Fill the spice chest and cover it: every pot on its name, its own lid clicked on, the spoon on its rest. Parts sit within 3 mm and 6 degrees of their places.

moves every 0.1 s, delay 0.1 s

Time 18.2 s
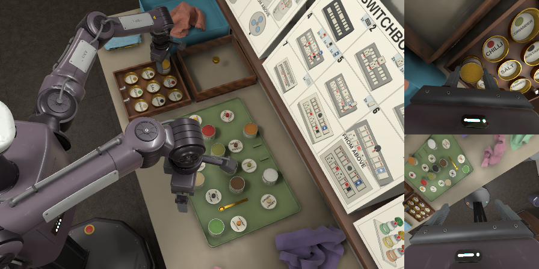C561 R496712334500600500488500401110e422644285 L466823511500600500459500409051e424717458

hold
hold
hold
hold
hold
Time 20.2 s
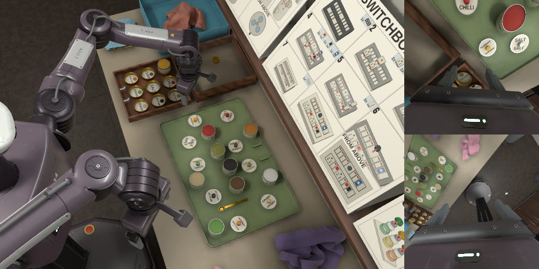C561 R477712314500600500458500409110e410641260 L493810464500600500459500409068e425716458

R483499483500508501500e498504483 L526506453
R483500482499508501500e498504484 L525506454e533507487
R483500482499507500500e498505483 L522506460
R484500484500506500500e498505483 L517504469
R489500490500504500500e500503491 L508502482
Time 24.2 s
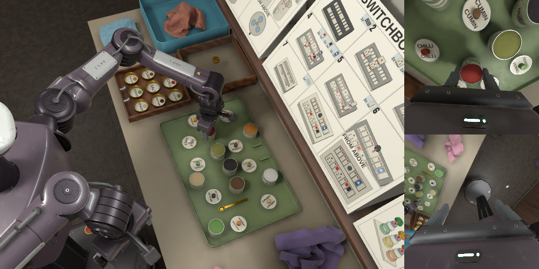C561 R466712301500600500442500419110e407645245 L512823433500600500458500409051e446724449

L480476528
L475481536
L474487538
L474492539
L474495539500500501500
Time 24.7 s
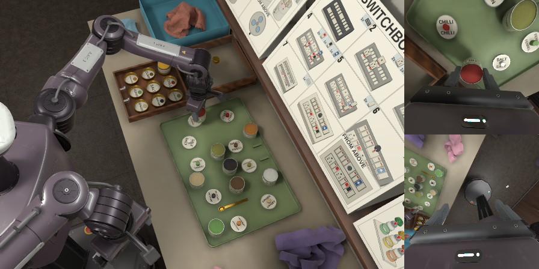C561 R465712301500600500442500419110e407645245 L501813449501600500458501409051e432718456

L473497539
L473498539
L473499540
L472501540
L473503539
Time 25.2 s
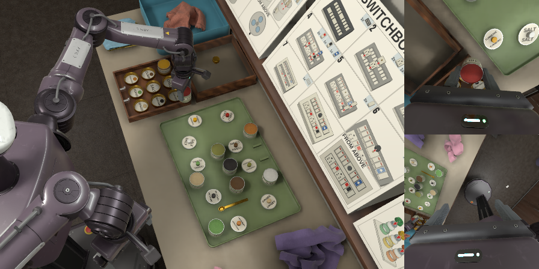C561 R466712301500600500442500419110e407645245 L487812471500600500458500409051e420714459

L473504539
L476504536
L480506529
L487505519
L494502507
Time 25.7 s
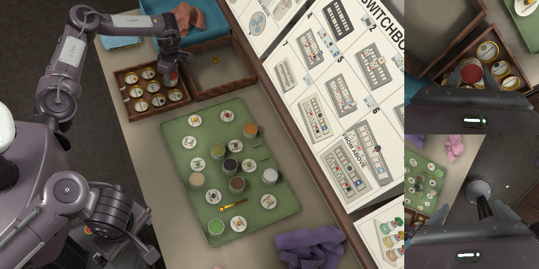C561 R466712301500600500442500419110e407645245 L474815492500600500458500409051e415713459

L498499500
hold
hold
L498506499
L498514500
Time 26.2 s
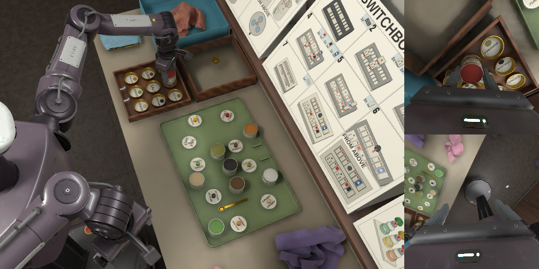C561 R466712300500600500442500419110e407645245 L473816494500600500458500409051e415713459

L499515500
L499511499
L498505499
hold
hold
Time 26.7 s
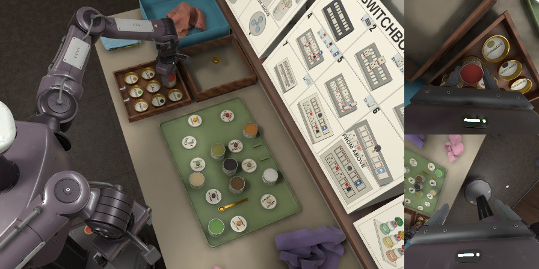C561 R466712301500600500442500419110e407645245 L472823494500600500458500409051e418714459

L499499499
L499499499500500500517
hold
hold
hold
hold
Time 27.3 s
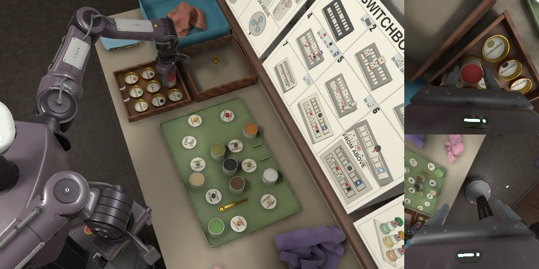C561 R466712301500600500442500419110e407645245 L472823494500600500458500409062e418714459

hold
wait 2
L499485498
L501472495
L509469483
L517475469
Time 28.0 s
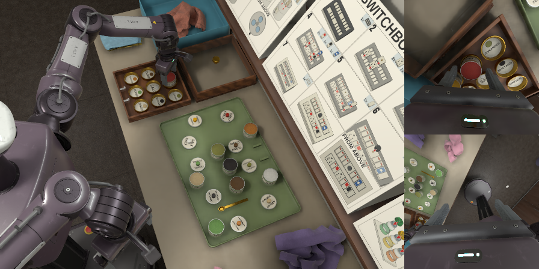C561 R466712301500600499442500419110e407645245 L473817493500600500459500409068e415712459

L522484460
L524493456
L525497455
L525499456
L524499456
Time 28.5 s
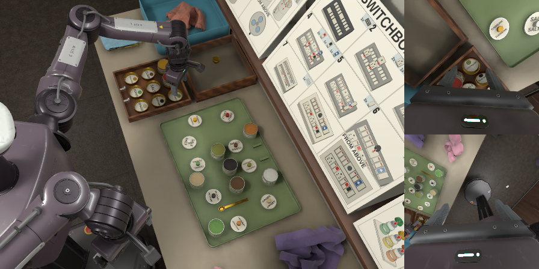C561 R466712300500600500442500419110e407645245 L485810472500600500458500409068e418713459

L524499456
L524499455
L525499455e528507493
L525499456e530505491
R498500499 L526499456e533506488
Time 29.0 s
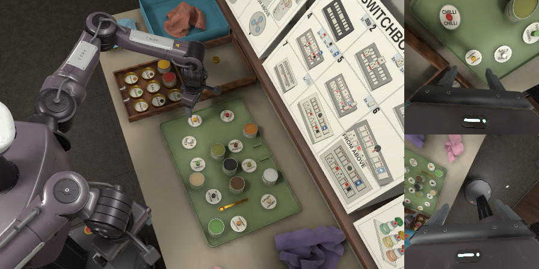C561 R465712301500600499442500419110e407644245 L498810451500600500458500409068e430717456

L524501456e533508486
R498499499 L523502456e532507484
L524504456
L524505457
L520507463
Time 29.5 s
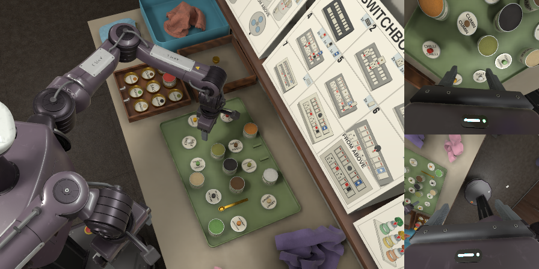C561 R465712301500600500442500419110e407644245 L513811424500600500458500409068e448721448

L515509472
L507506485500499499500
hold
hold
hold
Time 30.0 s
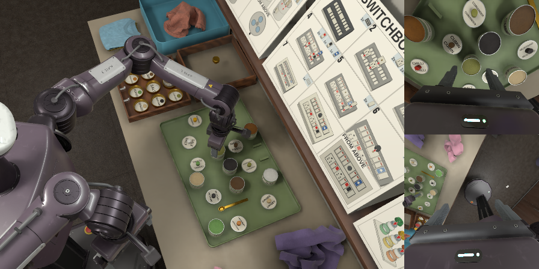C561 R466712300500600500442500419110e407644245 L521815412500600500459500409068e457724442

L499511500
L500523500
L499523499
L499516499
L498507500
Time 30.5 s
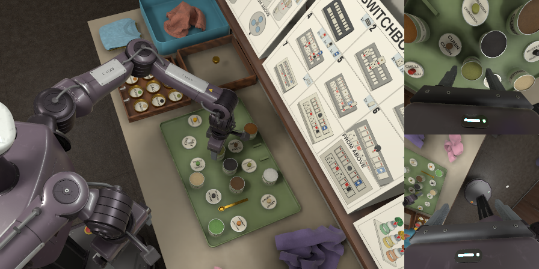C561 R465712300500600500442500419110e407644245 L521821413500600500459500409068e457727440

hold
hold
hold
L500499499500500500460
L500499499500500500460
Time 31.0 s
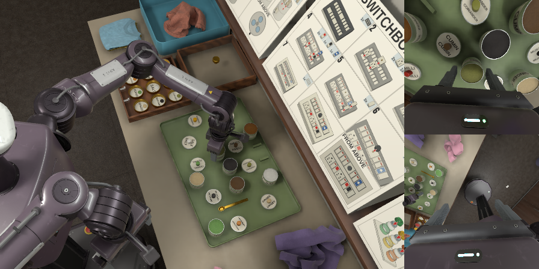C561 R465712301500600500442500419110e407644245 L520824413500600500459500409068e457728440

L499499499500500500460
hold
hold
L498499499500500500460
L498497501500500500490
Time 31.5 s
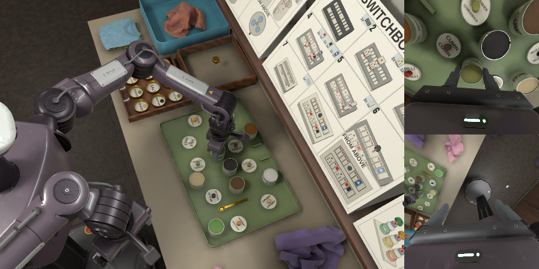C561 R465712301500600500442500419110e407644245 L521824413500600500459500409051e458728440

L494488507500500500490
L489479515500500500490
L481476526
L475478535
L472482540
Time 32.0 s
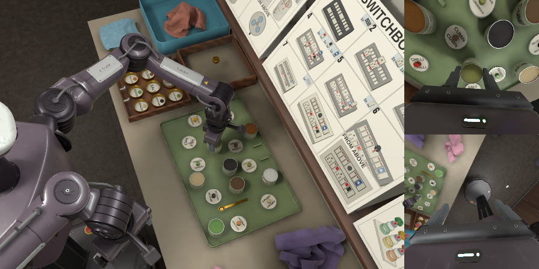C561 R466712300500600500442500419110e407644245 L516817420500600500459500409051e451724446

L472486541
L472489541
L472491541
L471493541
L471495542
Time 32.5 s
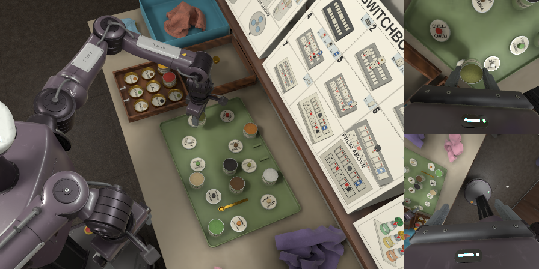C561 R465712301500600500442500419110e407644245 L503811440500600500459500409051e432718456

L471497543
L470499543
L471503542
L473508539
L478513531
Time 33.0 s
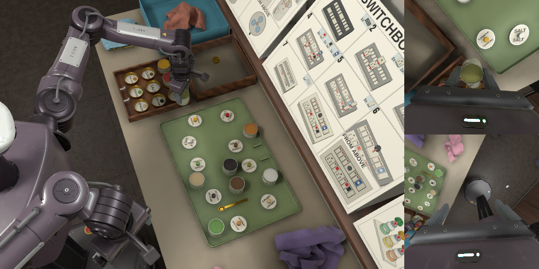C561 R465712301500600500442500419110e407645245 L485810467500600500459500409051e417713459

L484516522
L492510511501500499500
L497502503
hold
hold
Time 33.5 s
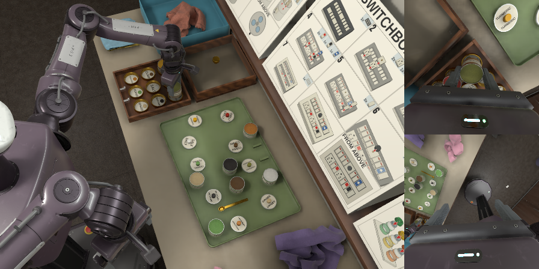C561 R466712301500600500442500419110e407645245 L479816477501600500459500409051e415712459

L499506498
L499514498
L500515499
L499511499
L499506499500500500500
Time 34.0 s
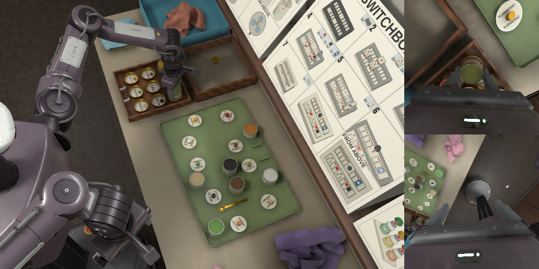C561 R465712301500600500442500419110e407644245 L479820477500600500459500409051e417713459

hold
L499499499
hold
L499499499500500500517
hold
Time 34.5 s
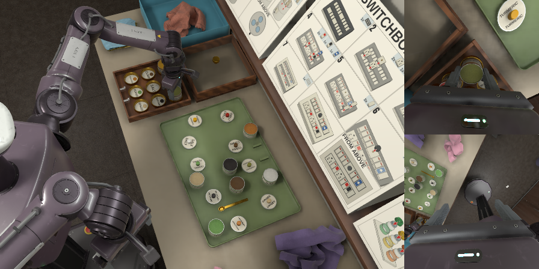C561 R465712301500600500442500419110e407644245 L479823477500600500459500409051e418714459

hold
hold
hold
hold
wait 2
L505488495499500499500
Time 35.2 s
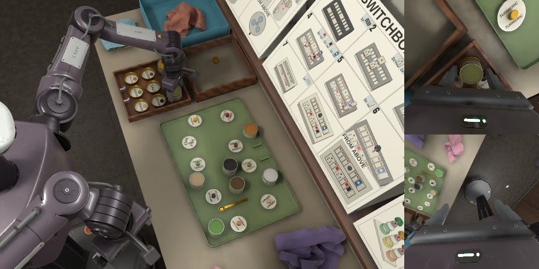C561 R465712301500600500442500419110e407645245 L479823477500600500459500409068e418714459

L513478491499500498500
L524476485499500496500
L533479479498500495500
L539484476497500494500
L541489475497500494500
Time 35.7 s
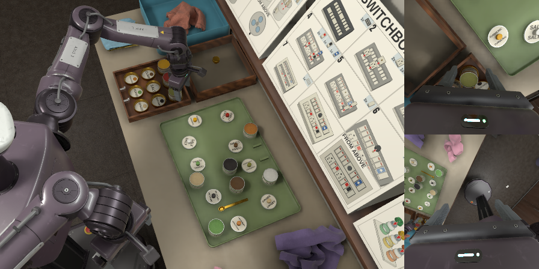C561 R465712300500600500442500419110e407645245 L489814471506600498459500409068e419714459

L541492475497500494500
L541494475498500494500
L541496475498500494500e526506493
L541497474497500494500e527506491
L541498474497500494500e529506490
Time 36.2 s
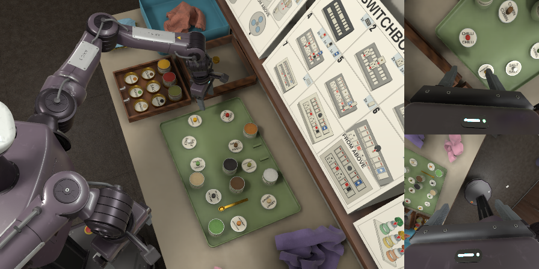C561 R465712301500600499442500419110e407644245 L512810458517598493459500409068e431718456

L541501475498500494500
L542501475498500493500
L540503475497500494500
L540503475497500494500
L539504475498500494500
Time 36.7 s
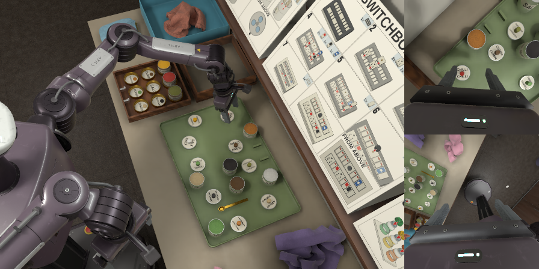C561 R466712301500600500442500419110e407645245 L534811445526596488459500409068e446722449

L533506479499500495500
L525506484499500497500
L513503491
L503500497500500499500
hold
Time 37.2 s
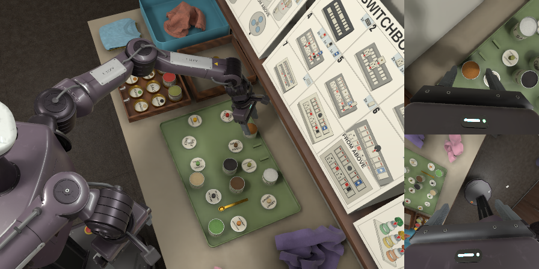C561 R466712300500600500442500419110e407645245 L552815434533593484459499409068e458726440

hold
hold
L499499498
hold
L499499498
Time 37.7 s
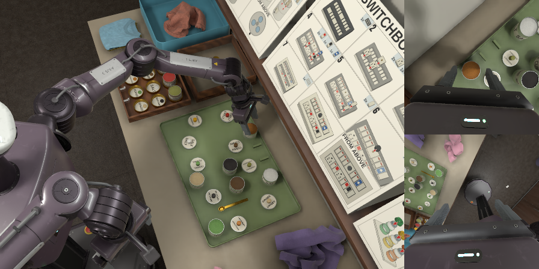C561 R465712301500600500442500419110e407645245 L552815435534593485459500409068e457726441

hold
hold
hold
L497511500
L496523501
L497523500
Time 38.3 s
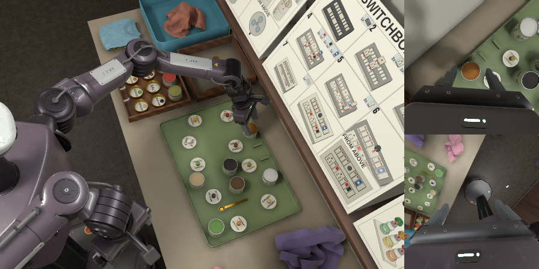C561 R465712300500600500442500419110e407645245 L552817434534593485459500409068e458727440

L499515499
L499506499
hold
hold
L498499500
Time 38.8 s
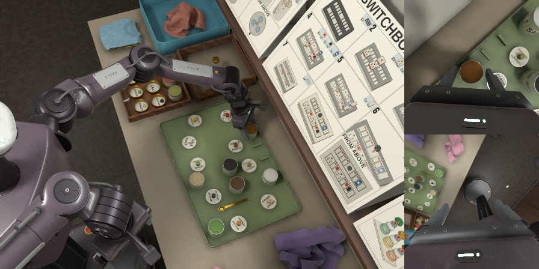C561 R466712301500600500442500419110e407645245 L552824435534593484459500409068e459730438

L498499500500500500460
L498499499500500500460
L499499499500500499460
hold
L498498499500500500460
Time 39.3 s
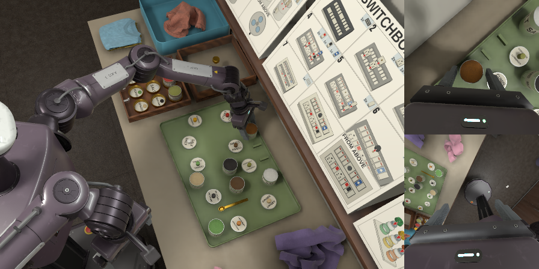C561 R465712301500600500442500419110e407645245 L552824435534593484459500409068e459730438

L498498499500500500460
L498496499500500500490
L492487503501500500490e495491507
L484477507501500500490
L471473514500500500500
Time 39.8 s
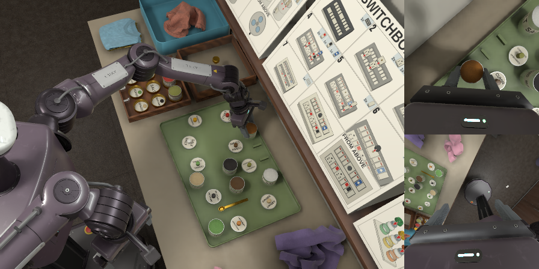C561 R466712300500600500442500419110e407645245 L551822435534593485459500409051e457729440

L461475519
L456480522
L455485522
L454488522
L454491522
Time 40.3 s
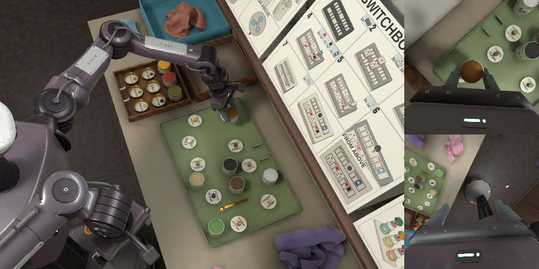C561 R465712301500600500442500419110e407645245 L531811446534593485459501409051e436720454

L454492523
L453494523
L453495523
L453496523
L453498524e465488500
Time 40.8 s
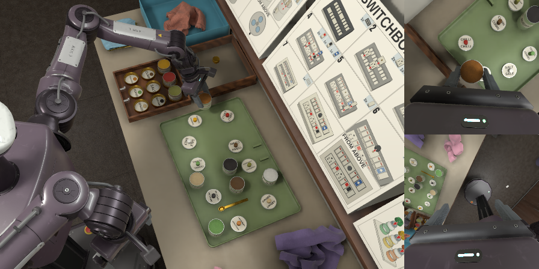C561 R465712301500600500442500419110e407645245 L508808458534593485459500409051e413712459

L454499524
L454499523
L453500523
L453501523
L453502523
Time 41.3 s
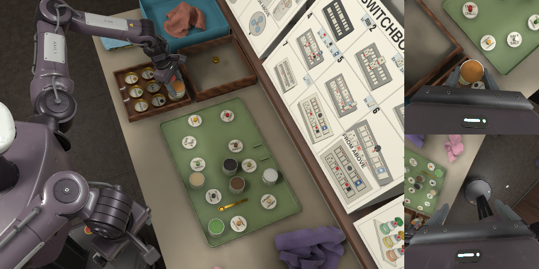C561 R465712301500600500442500419110e407645245 L480807472534593485459500409051e395704458

L453502524e481494494
L454503524
L454504523
L453505523
L454506523
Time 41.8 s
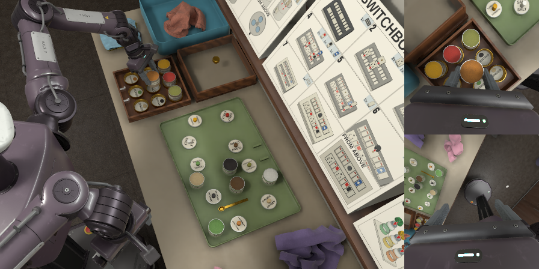C561 R465712301500600500442500419110e407644245 L455810486534593485459500409051e385699454

L456508522
L463511519
L472513514
L485508506
L494502501
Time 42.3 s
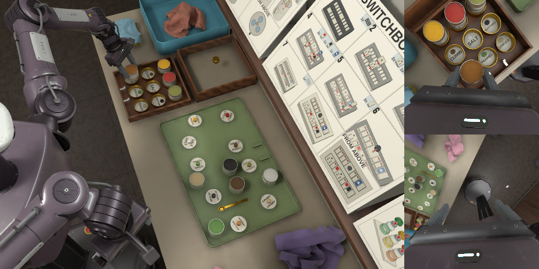C561 R465712301500600500442500419110e407644245 L434815497534593484459500409051e382700453

hold
hold
hold
hold
L499499500
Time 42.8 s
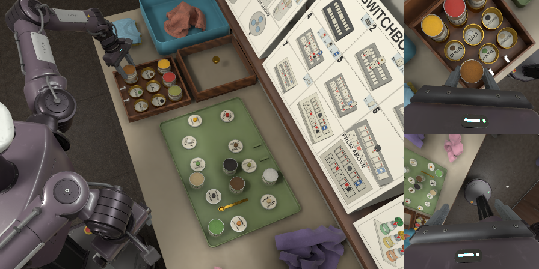C561 R465712300500600500442500419110e407644245 L432816497534593485459500409051e382700453

L500499501
hold
hold
hold
L498506499
L497513499
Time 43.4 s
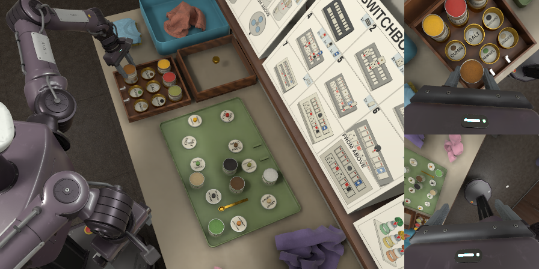C561 R465712301500600500442500419110e407644245 L433816498534593485459500409051e382701453

L498514500
L499511500
L498506499
L498501499
hold
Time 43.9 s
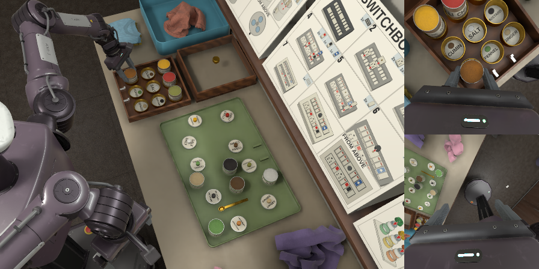C561 R466712301500600500442500419110e407644245 L432823498534593485459500409051e384705455

hold
L498499500500500500517
hold
hold
hold
hold
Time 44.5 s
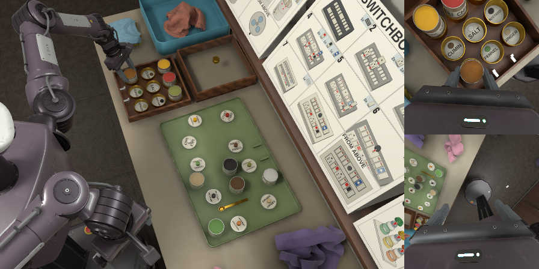C561 R465712300500600500442500419110e407644245 L432823498534593484459500409053e384705455

hold
hold
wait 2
L500484498500500501500
L501470495
L508468482501500502500
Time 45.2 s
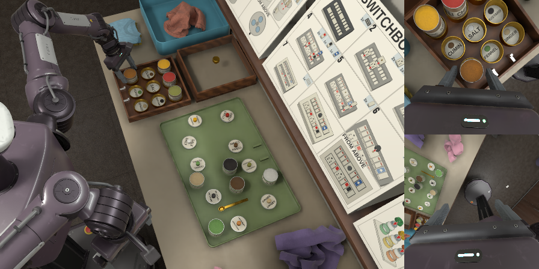C561 R465712301500600499442500419110e407644245 L432820498534593485459500409068e384703454

L518472468502500503500e487481490
L524482459502500504500
L526492456501500504500
L527497454501500504500
L526499454502500504500
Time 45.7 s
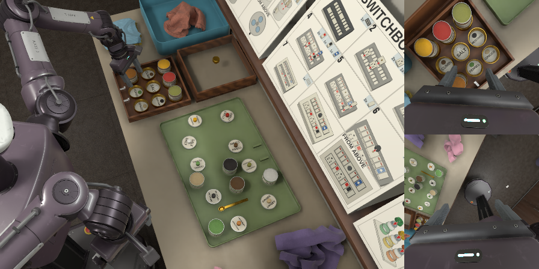C561 R465712300500600500442500419110e407645245 L442809481528595487459500409068e378694450

L526499454502500504500
L526499454501501503500
L526499453501501503500
L526499453502500504500e520514511
L526500454502500504500
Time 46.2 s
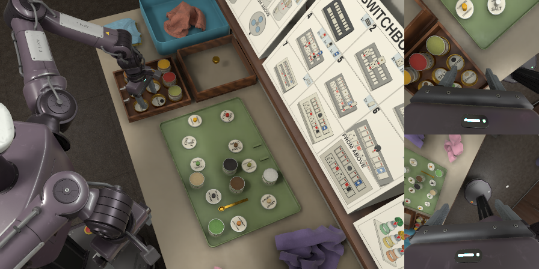C561 R465712300500600500442500419110e407645245 L457808456521597490459500409068e384695453

L527499454501500503500
L526499454501500504500
L527499454502500504500
L527499454502500504500
L526499453502500504500
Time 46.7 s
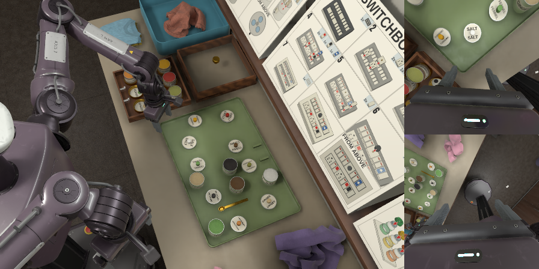C561 R465712301500600499442500419110e407644245 L473808431513599494459500409068e402705459

L526499454502500503500
L526500454502500503500
L526501454502500504500
L526503453501500504500
L526505453501500504500e558517472
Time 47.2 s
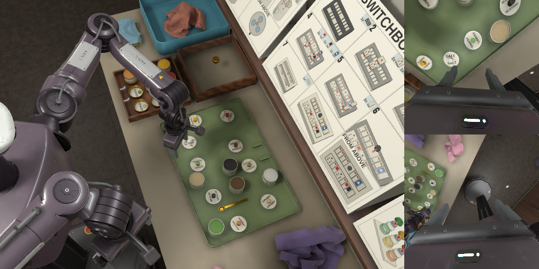C561 R465712301500600499442500419110e407644245 L488809406506600498459500409068e432719456

L525507455502500504500e556507468
L521509463e546502468
L514511472501501501500e532498475
L507507485e518497485
L501502496500500500500
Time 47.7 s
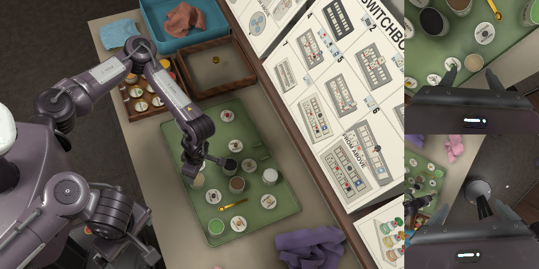C561 R466712300500600500442500419110e407644245 L500813386500600500459500409068e458724440

L498500500
hold
L499501500
L499512499
L499522500
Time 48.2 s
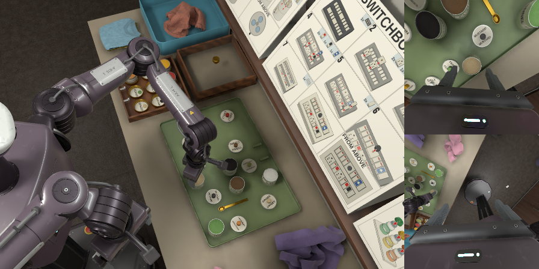C561 R465712301500600499442500419110e407645245 L501815384500600500459500409068e459723439

L499522500
L499515499
L498507499
hold
hold
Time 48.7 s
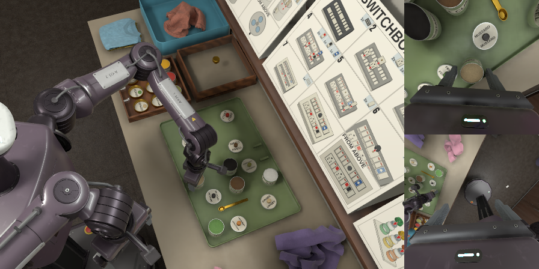C561 R465712301500600499442500419110e407645245 L501824384500600500459500409068e460727438

hold
L500499499500500500460
L500499500500500500460
L499499499500500500460
hold
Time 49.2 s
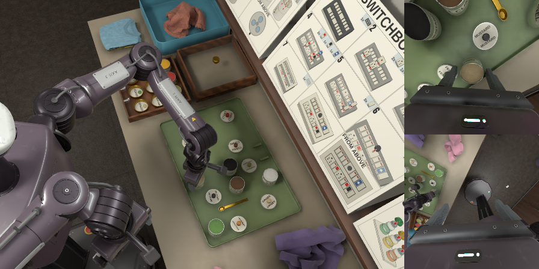C561 R465712300500600500442500419110e407645245 L501824384500600500459500409068e460727438

hold
L499499500500500500460
L498498501500500500490
L493489507500500500490
L488480515500500499490
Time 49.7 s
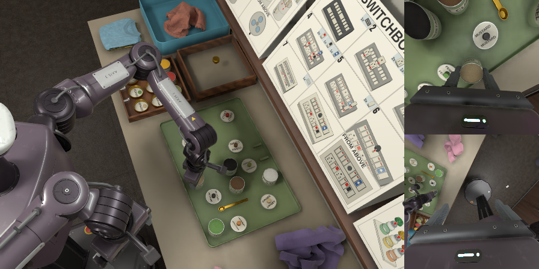C561 R465712300500600500442500419110e407645245 L501824384500600500459500409051e460727438

L481478526
L474480535
L471483539
L471486540
L472489540
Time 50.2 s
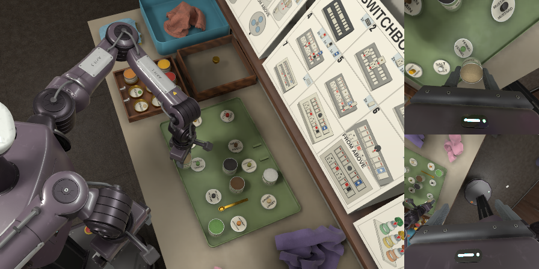C561 R465712301500600500442500419110e407645245 L488813402501600500459500409051e443721451

L471491539
L470492540
L470493541
L470495541
L470496540e456491501
